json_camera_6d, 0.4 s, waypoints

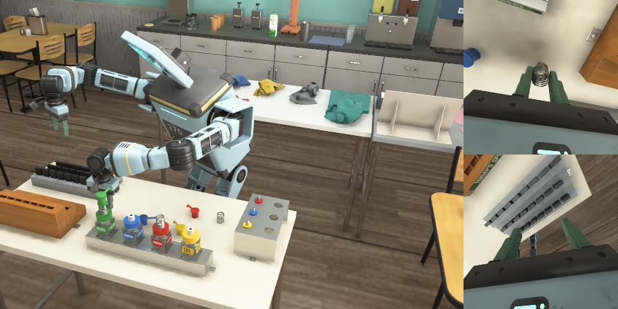R -730 -103 1778, -3 87 49, -74 -34 57, 75. L -492 199 1630, -3 87 49, -96 -15 22, 29. Base. Camera 1049, 3 -87 -49
{"right": {"position": [-0.730, -0.103, 1.778], "rotation": [-0.669, 0.345, -0.658, -0.743, -0.343, 0.575], "gripper": 0.075}, "left": {"position": [-0.492, 0.199, 1.630], "rotation": [-0.271, 0.463, -0.844, -0.962, -0.155, 0.224], "gripper": 0.029}, "base": [0.000, 0.000, 0.000]}

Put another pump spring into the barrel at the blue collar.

{"right": {"position": [-0.729, -0.103, 1.778], "rotation": [-0.669, 0.345, -0.658, -0.743, -0.344, 0.575], "gripper": 0.075}, "left": {"position": [-0.404, 0.128, 1.532], "rotation": [-0.270, 0.465, -0.843, -0.962, -0.154, 0.224], "gripper": 0.025}, "base": [0.000, 0.000, 0.000]}
